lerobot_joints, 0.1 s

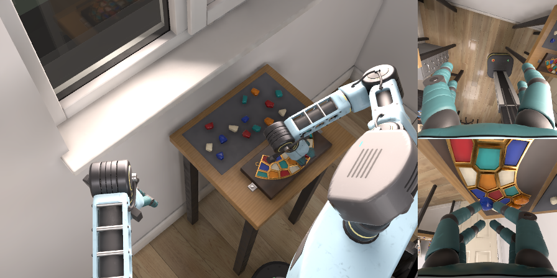R joints 38 65 -77 123 -128 108 -92, 268 -345 67, -26 -50 -83, 88 -47 1, 17, tips 18 -16 131, 19 17 131, -19 11 129, -19 -11 129. L joints 124 50 -105 101 -67 97 -41, 457 220 390, 0 0 -100, 0 -100 0, 112, tips 19 66 131, 19 -66 131, -19 -66 131, -19 66 131. Torso joints 793. Base. Camera 131 406 1366, 27 -41 -87, -81 -58 2
{"right_j1.pos": 38.2, "right_j2.pos": 65.1, "right_j3.pos": -76.5, "right_j4.pos": 122.8, "right_j5.pos": -128.2, "right_j6.pos": 107.9, "right_j7.pos": -91.5, "right_grip.pos": 15, "right_thumb_x.pos": 18.2, "right_thumb_y.pos": -16.3, "right_thumb_z.pos": 131.2, "right_index_x.pos": 18.6, "right_index_y.pos": 17.0, "right_index_z.pos": 130.7, "right_middle_x.pos": -18.6, "right_middle_y.pos": 11.5, "right_middle_z.pos": 129.4, "right_ring_x.pos": -18.6, "right_ring_y.pos": -11.2, "right_ring_z.pos": 129.3, "left_j1.pos": 123.7, "left_j2.pos": 50.2, "left_j3.pos": -105.1, "left_j4.pos": 100.6, "left_j5.pos": -67.1, "left_j6.pos": 97.3, "left_j7.pos": -41.0, "left_grip.pos": 100, "left_thumb_x.pos": 18.6, "left_thumb_y.pos": 66.1, "left_thumb_z.pos": 131.0, "left_index_x.pos": 18.6, "left_index_y.pos": -66.1, "left_index_z.pos": 131.0, "left_middle_x.pos": -18.6, "left_middle_y.pos": -66.1, "left_middle_z.pos": 131.0, "left_ring_x.pos": -18.6, "left_ring_y.pos": 66.1, "left_ring_z.pos": 131.0, "t1.pos": 793.3, "forward.pos": 0.0, "left.pos": 0.0, "turn_left.pos": 0.0}

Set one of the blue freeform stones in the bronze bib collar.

{"right_j1.pos": 37.4, "right_j2.pos": 66.3, "right_j3.pos": -80.5, "right_j4.pos": 127.5, "right_j5.pos": -135.6, "right_j6.pos": 106.8, "right_j7.pos": -97.4, "right_grip.pos": 2, "right_thumb_x.pos": 18.2, "right_thumb_y.pos": -13.1, "right_thumb_z.pos": 130.1, "right_index_x.pos": 18.6, "right_index_y.pos": 11.2, "right_index_z.pos": 128.7, "right_middle_x.pos": -18.6, "right_middle_y.pos": 11.4, "right_middle_z.pos": 129.4, "right_ring_x.pos": -18.6, "right_ring_y.pos": -11.2, "right_ring_z.pos": 129.4, "left_j1.pos": 123.7, "left_j2.pos": 50.2, "left_j3.pos": -105.1, "left_j4.pos": 100.5, "left_j5.pos": -67.1, "left_j6.pos": 97.3, "left_j7.pos": -41.0, "left_grip.pos": 100, "left_thumb_x.pos": 18.6, "left_thumb_y.pos": 66.1, "left_thumb_z.pos": 131.0, "left_index_x.pos": 18.6, "left_index_y.pos": -66.1, "left_index_z.pos": 131.1, "left_middle_x.pos": -18.6, "left_middle_y.pos": -66.1, "left_middle_z.pos": 131.0, "left_ring_x.pos": -18.6, "left_ring_y.pos": 66.1, "left_ring_z.pos": 131.0, "t1.pos": 793.3, "forward.pos": -0.1, "left.pos": 0.1, "turn_left.pos": 0.0}
